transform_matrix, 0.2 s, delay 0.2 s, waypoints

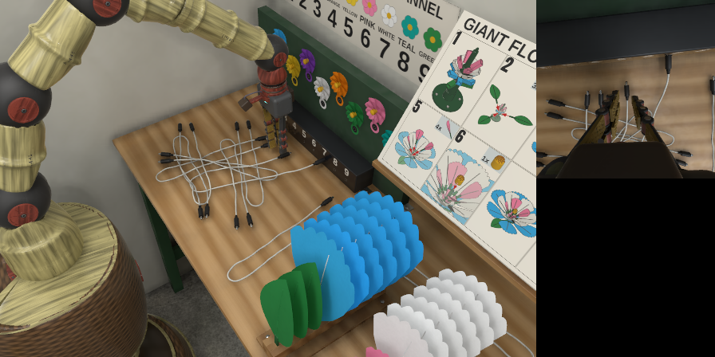R 655 48 53, 5 -1 -100, 1 -100 1, 24. Camera 179 -831 919, 32 63 -71, 88 -48 -4
matrix: 0.999 0.011 0.051 0.655 0.011 -1.000 -0.012 0.048 0.050 0.013 -0.999 0.053; gripper: 0.024

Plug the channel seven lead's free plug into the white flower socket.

matrix: 0.999 0.010 0.050 0.654 0.011 -1.000 -0.007 0.047 0.050 0.008 -0.999 0.047
